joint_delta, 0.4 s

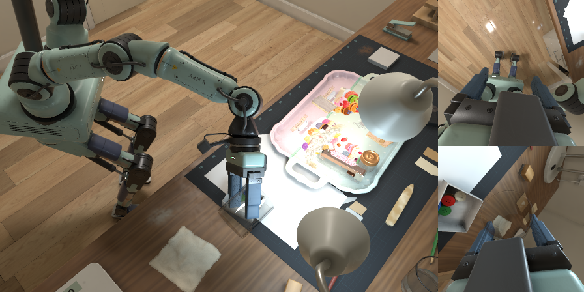R joints 0 47 -42 42 -29 65 -33, 467 -554 113, -3 -71 -70, 34 -67 66, 78. L joints -50 27 1 45 -24 114 40, 297 -18 366, 0 0 -100, 0 -100 0, 94. Torso joints 193. Camera 411 -936 798, 1 63 -78, 100 -2 0

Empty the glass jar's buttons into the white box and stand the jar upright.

R587443586507613411488490 L500500500501500500500500
